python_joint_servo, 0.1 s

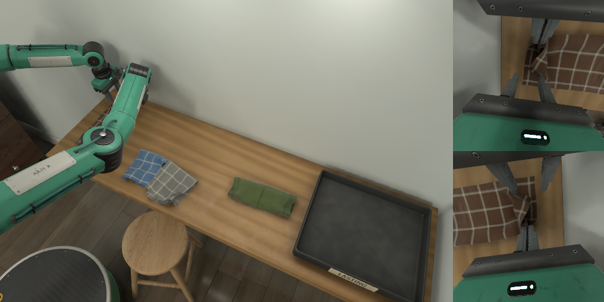R joints 74 6 -80 39 -87 75 107, 764 -11 23, -6 34 -94, 98 21 1, 2. L joints 78 13 -89 55 83 -76 -43, 761 76 40, 6 -9 -99, -99 -10 -5, 43. Torso joints 683. Base. Camera 234 -809 927, 50 33 -80, 55 -83 0
right.servo_j([1.290, 0.097, -1.402, 0.688, -1.522, 1.305, 1.874])
right.gripper.move(0.002)
left.servo_j([1.369, 0.235, -1.554, 0.957, 1.448, -1.324, -0.751])
left.gripper.move(0.043)
torso.move(0.683)
base.move(0.000, 0.000, 0.000)

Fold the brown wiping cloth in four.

right.servo_j([1.261, 0.136, -1.357, 0.719, -1.481, 1.273, 1.832])
right.gripper.move(0.000)
left.servo_j([1.354, 0.200, -1.559, 0.920, 1.427, -1.298, -0.748])
